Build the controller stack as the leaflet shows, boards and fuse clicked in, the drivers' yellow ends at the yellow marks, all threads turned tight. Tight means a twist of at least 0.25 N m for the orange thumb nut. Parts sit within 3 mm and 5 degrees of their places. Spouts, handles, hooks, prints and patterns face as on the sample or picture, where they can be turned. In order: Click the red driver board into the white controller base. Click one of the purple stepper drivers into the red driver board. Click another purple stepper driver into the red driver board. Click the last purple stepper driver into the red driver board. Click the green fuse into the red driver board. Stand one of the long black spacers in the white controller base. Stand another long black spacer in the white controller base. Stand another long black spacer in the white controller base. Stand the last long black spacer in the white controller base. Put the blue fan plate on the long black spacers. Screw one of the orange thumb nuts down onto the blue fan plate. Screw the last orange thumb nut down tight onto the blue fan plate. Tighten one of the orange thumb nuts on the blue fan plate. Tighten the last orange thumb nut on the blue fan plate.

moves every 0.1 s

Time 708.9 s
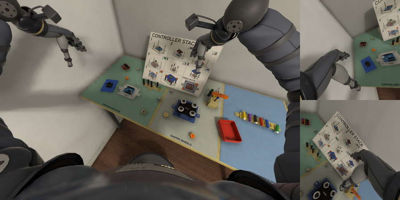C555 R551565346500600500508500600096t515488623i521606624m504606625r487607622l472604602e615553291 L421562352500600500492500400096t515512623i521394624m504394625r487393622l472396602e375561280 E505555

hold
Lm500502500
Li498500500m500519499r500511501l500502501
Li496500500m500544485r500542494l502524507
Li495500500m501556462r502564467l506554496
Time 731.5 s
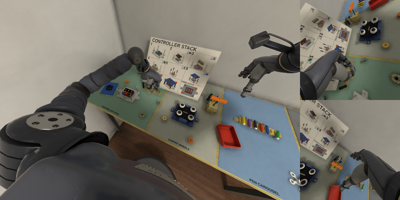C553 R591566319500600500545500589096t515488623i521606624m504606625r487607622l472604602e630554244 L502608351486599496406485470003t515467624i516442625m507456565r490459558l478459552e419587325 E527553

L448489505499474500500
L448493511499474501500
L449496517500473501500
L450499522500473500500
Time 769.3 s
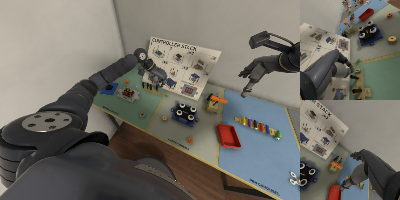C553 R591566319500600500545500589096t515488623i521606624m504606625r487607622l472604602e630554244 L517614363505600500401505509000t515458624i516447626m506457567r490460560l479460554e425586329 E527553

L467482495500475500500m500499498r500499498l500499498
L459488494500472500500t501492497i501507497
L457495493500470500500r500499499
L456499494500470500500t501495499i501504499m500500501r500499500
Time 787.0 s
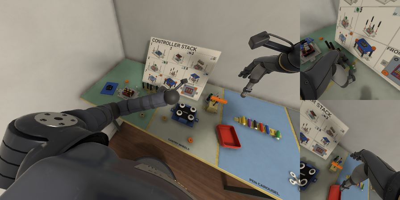C553 R591566319500600500545500589096t515488623i521606624m504606625r487607622l472604602e630554244 L530629357536589528561500421006t518469607i518439608m506456566r490459559l478459553e452612315 E527553

L498488504491515513500
L497487506490519516500e500479521
L496487506489521518500e501476522
L495488506490521520500e503476521
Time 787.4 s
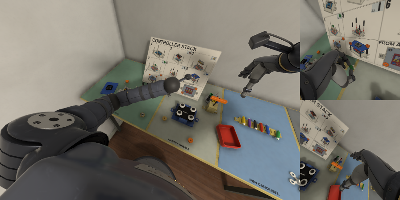C553 R591566319500600500545500589096t515488623i521606624m504606625r487607622l472604602e630554244 L528624358517598506537499407006t518469607i518439608m506456567r490458560l478460554e453604323 E527553

L494489506492521521500
L493490507494522522500
L493491507496522522500
L493493506498522522500
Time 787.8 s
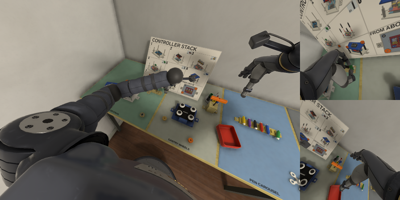C553 R591566319500600500545500589096t515488623i521606624m504606625r487607622l472604602e630554244 L524620361485599498506499400006t518469607i518439608m506456567r490458560l478460554e455594330 E527553

L492494505499522522500
L492495505501522522500
L491497505503521522500
L491501504504521521500
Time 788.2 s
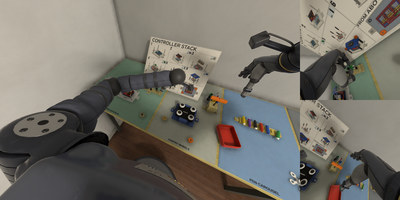C553 R591566319500600500545500589096t515488623i521606624m504606625r487607622l472604602e630554244 L519618363455589509475498403006t518469607i518439608m506456567r490458560l478460554e455587334 E527553

L492505503505520520500e496487506
L495508502505517516500
L497509501505512511500
L499510500503507506500
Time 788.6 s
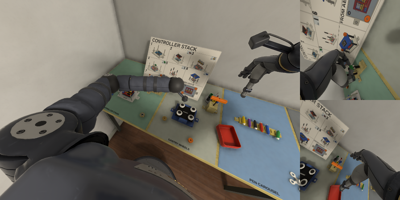C553 R591566319500600500545500589096t515488623i521606624m504606625r487607622l472604602e630554244 L517621365441576527455497411006t518469607i518439608m506456567r490458560l478460554e454583336 E527553

L500509500501503503500
L500506499
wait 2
L500500500
hold
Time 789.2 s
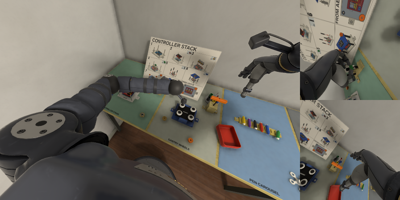C553 R591566319500600500545500589096t515488623i521606624m504606625r487607622l472604602e630554244 L517623365440575528454496411006t518469607i518439608m506456567r490458560l478460554e454584335 E527553

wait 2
L500501500
L500502499501499499500
L501503499501497498500
L501504499500496498500
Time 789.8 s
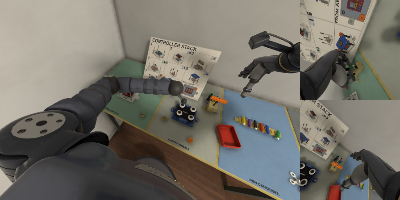C553 R591566319500600500545500589096t515488623i521606624m504606625r487607622l472604602e630554244 L517624365441576527455497411006t518469607i518439608m506456567r490458560l478460554e454585335 E527553

L501504500500496499500
L500504500
L500505500
L500506500
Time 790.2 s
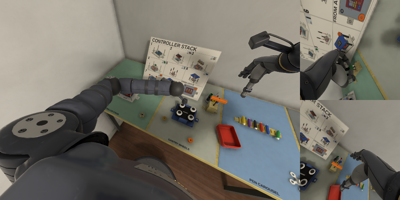C553 R591566319500600500545500589096t515488623i521606624m504606625r487607622l472604602e630554244 L517626365440576525459498409006t518469607i518439608m506456567r490458560l478460554e455586334 E527553

L500505500
hold
L500501500
hold
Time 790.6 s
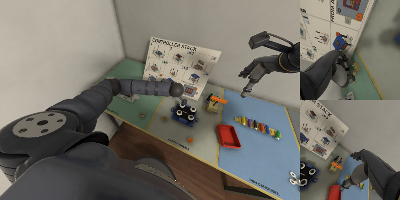C553 R591566319500600500545500589096t515488623i521606624m504606625r487607622l472604602e630554244 L517628365440576525459498409006t518469607i518439608m506456567r490458560l478460554e455587334 E527553

hold
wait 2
L500500499
L501501499
L502501499
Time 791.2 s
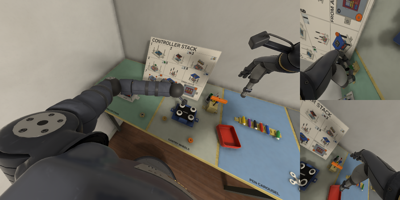C553 R591566319500600500545500589096t515488623i521606624m504606625r487607622l472604602e630554244 L517628364440576525459498409006t518469607i519439608m506456567r490458560l478460554e455587334 E527553

L502501499
L502501499
L501501499
L501501499
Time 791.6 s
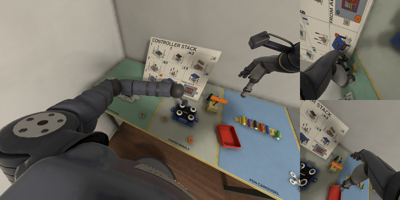C553 R591566319500600500545500589096t515488623i521606624m504606625r487607622l472604602e630554244 L518628364440576525459498409006t518469607i519439608m506456567r490458560l478460554e456587334 E527553

hold
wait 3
Li500501499
Lt499500500i500501500
Lt500502500i500498500
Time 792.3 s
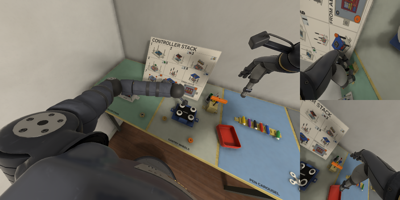C553 R591566319500600500545500589096t515488623i521606624m504606625r487607622l472604602e630554244 L518629364440576525459498409006t518469607i518439608m506456567r490458560l478460554e456587334 E527553

Lt500504501i500497500
Lt500505500i499493500m500500501r500500501
Lm500500504r500500502l500501502
Li499496499m500501505r499500503l501502503
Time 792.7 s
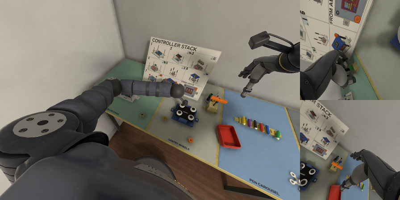C553 R591566319500600500545500589096t515488623i521606624m504606625r487607622l472604602e630554244 L518629364440576525459498409014t518474607i518433609m506456568r490458560l478460555e456587334 E527553

Lm500500505r499500503
Lm500500503l501501502
Lm500500502r500500502l500500502
L500497500
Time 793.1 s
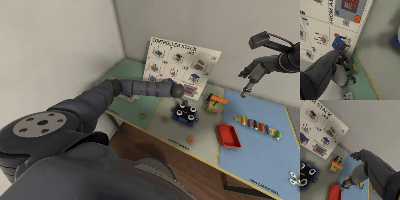C553 R591566319500600500545500589096t515488623i521606624m504606625r487607622l472604602e630554244 L518628364440576525459498409015t518474607i517432608m506457574r490458564l479462558e456587334 E527553

L500492500
L500483500r500501501l500499501
L500474500
L500473500r500501501
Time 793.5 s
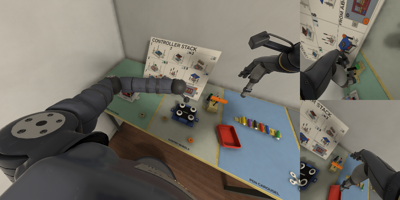C553 R591566319500600500545500589096t515488623i521606624m504606625r487607622l472604602e630554244 L518620364441576525459498409015t518474607i517432608m506457574r490459565l478461559e456585335 E527553

L499480500r500501501
L499488500500499500500
L500494500e502495502
Le500496502
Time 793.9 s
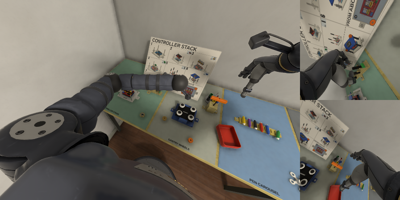C553 R591566319500600500545500589096t515488623i521606624m504606625r487607622l472604602e630554244 L518616364440576525459498409015t518474607i517432608m506457574r490460566l478461560e457582336 E527553

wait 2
L500500500t500501501i500499502
Lt500506509i498492511
Lt500519516i497478517
Lt499530516i498470514
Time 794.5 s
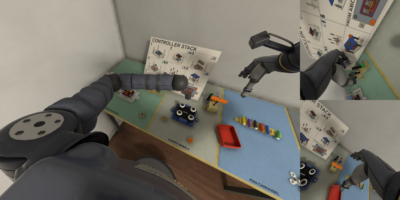C553 R591566319500600500545500589096t515488623i521606624m504606625r487607622l472604602e630554244 L518616364440576525459498409026t518481615i515423619m506457574r490460566l478461560e457582336 E527553

Lt500530508i500475506
Lt498521501
Lt498510498i501493498
hold
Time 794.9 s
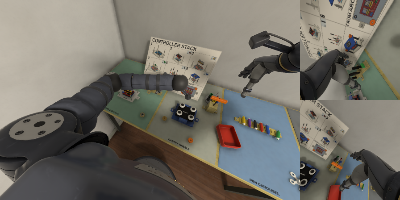C553 R591566319500600500545500589096t515488623i521606624m504606625r487607622l472604602e630554244 L518616364440576525459498409069t516511623i515397625m506457574r490460566l478461560e457582336 E527553

Li500497499
hold
hold
hold
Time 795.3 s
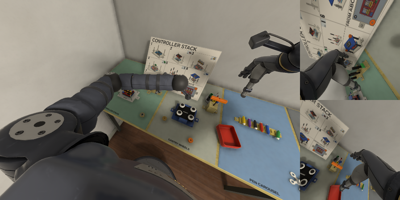C553 R591566319500600500545500589096t515488623i521606624m504606625r487607622l472604602e630554244 L518616364440576525459498409072t515512623i515395624m506457574r490460566l478461560e457582336 E527553

L500500499500503499500t500495501i500502500
L500499499499506497500t500485502i500510502
L499499499498512495500t500483501i500512501
L498499498497517494500t500486500i500515501
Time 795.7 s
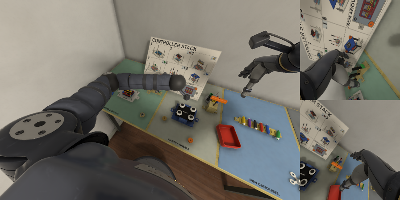C553 R591566319500600500545500589096t515488623i521606624m504606625r487607622l472604602e630554244 L518616364444578528454498411060t516504624i515401625m506457574r490460566l478461560e452582336 E527553

L498500498496522493500t500489500i500513500
L498499498494525491500t500486500i500513500
L498499498493527491500t500484500i500512500
L498499499493527492500i500512500e455488493
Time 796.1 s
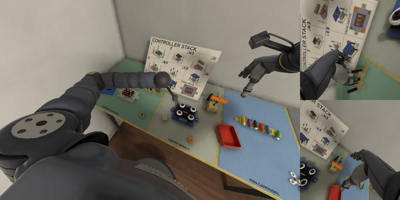C553 R591566319500600500545500589096t515488623i521606624m504606625r487607622l472604602e630554244 L519616363464586537427499432035t516487625i515418625m506457574r490460566l478461560e435580335 E527553

L498499499492527493500t500491500i500512500
L498499500491527493500t500492500i500512500
L498500500490527494500t500492500i500512500
L499500501489527495500i500505500
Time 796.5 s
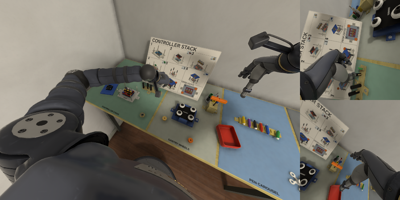C553 R591566319500600500545500589096t515488623i521606624m504606625r487607622l472604602e630554244 L519616363490593535405502470013t515473625i515434626m506457574r490460566l478461560e421575332 E527553

L499499502489527496500t500491497i501510497m500500499r500500499l500500499
L499500502489526497500t499498500i500503500m500500501r500499500l501500500
L500500502490525498500t500498500r500500501
L501500501491523499500m500500501r500500501
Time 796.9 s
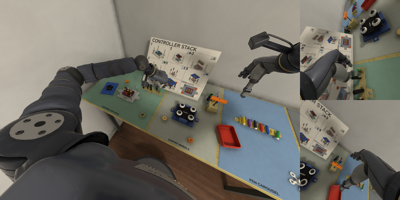C553 R591566319500600500545500589096t515488623i521606624m504606625r487607622l472604602e630554244 L519616363505598521400504507005t515468624i516439625m506457574r490460566l479461559e418571331 E527553

L501499500493518500500t501492498i501509497m500500499r500500499
L501500500495512500500t502478492i504523491m500500497r500500497l500500497
L500502500497506500500t500500501i500499500m500499500r500499500l500501500
L500503500m500500501r500500501l500500501
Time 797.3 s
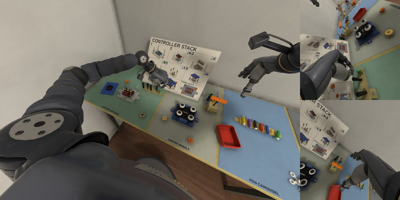C553 R591566319500600500545500589096t515488623i521606624m504606625r487607622l472604602e630554244 L520617363509599512404506526000t516460622i517449623m506457573r490460564l479461558e421572333 E527553

L499502500500501500500
hold
hold
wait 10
L500501500
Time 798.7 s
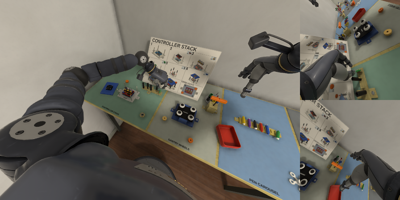C553 R591566319500600500545500589096t515488623i521606624m504606625r487607622l472604602e630554244 L519617363509599512404506526003t515466625i516440625m506457575r490460566l479461560e421572333 E527553

L500503500
L499507500500499500500
L499510500
L499512500
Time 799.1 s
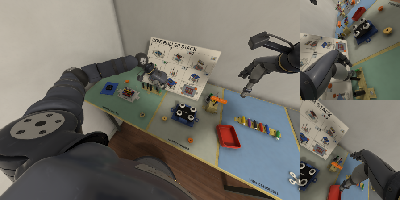C553 R591566319500600500545500589096t515488623i521606624m504606625r487607622l472604602e630554244 L519620363509599512403506526003t515466625i516440625m506457575r490460566l479461560e421573332 E527553

L500512500
L500511501500499500500
L500511500
L500508500
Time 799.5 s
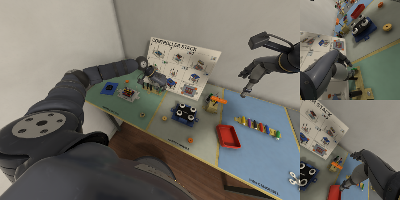C553 R591566319500600500545500589096t515488623i521606624m504606625r487607622l472604602e630554244 L519625363509599512403506525003t515466625i516440625m506457575r490460566l479461560e421575332 E527553

L500505500
hold
hold
hold
Lt500493500i500503501
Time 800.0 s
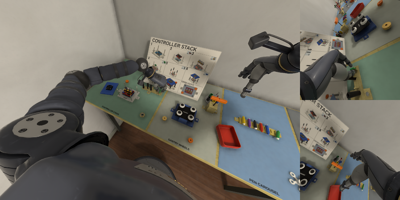C553 R591566319500600500545500589096t515488623i521606624m504606625r487607622l472604602e630554244 L519626363509599512403506525003t515466625i516440625m506457575r490460566l479461560e421576332 E527553

hold
Li500505500
Lt500495499i501507499
Li501505499
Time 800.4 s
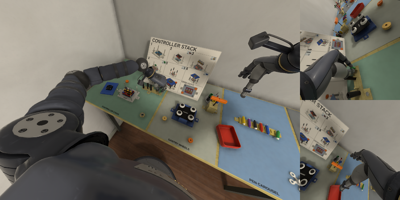C553 R591566319500600500545500589096t515488623i521606624m504606625r487607622l472604602e630554244 L519626363509599512403506525000t515461625i516443626m506457574r490460566l479461560e421576332 E527553

Lt500491497i501508497m500500498r500500498l500500498
Lt501490497m500500497r500500497
Lt501490497i501508497m500500497l501500497
Lm500500497r500500497
